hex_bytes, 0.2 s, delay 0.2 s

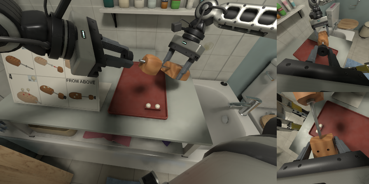R 130 266 370, -41 87 -27, -56 0 83, 73. L -33 144 261, 72 50 48, 29 41 -87, 33. Base. Head -26 46. Camera 427, 0 72 69, 100 0 0

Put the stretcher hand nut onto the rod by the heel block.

8008008008008008006C57FB80286D800800800C9A800800800800800
